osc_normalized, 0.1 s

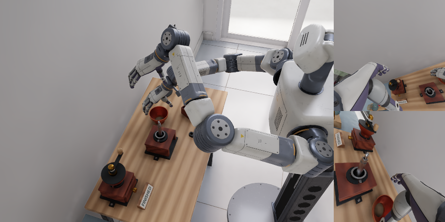R 622 -255 146, 1 0 -100, 92 38 1, 96, tips 15 -21 118, 21 114 120, 4 114 121, -12 115 117, -28 112 97. L 608 -48 545, 0 0 -100, -100 0 0, 96, tips 15 12 123, 21 -106 124, 4 -106 125, -13 -107 122, -28 -104 102. Base. Camera 444 772 1333, 9 -65 -76, -100 -7 -6

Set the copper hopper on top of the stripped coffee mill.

[0.010, -0.071, -0.092, -0.009, 0.009, -0.001, -1.00, -0.006, 0.037, 0.026, 0.000, 0.000, 0.000, 0.000, 0.000, 0.000, 0.000, 0.000, 0.000, 0.000, 0.000, 0.000, 0.000, 0.000, 0.000, 0.000, 0.000, 0.000, -1.00, 0.000, 0.000, 0.000, 0.000, 0.000, 0.000, 0.000, 0.000, 0.000, 0.000, 0.000, 0.000, 0.000, 0.000, 0.000, 0.000, 0.000, 0.000]
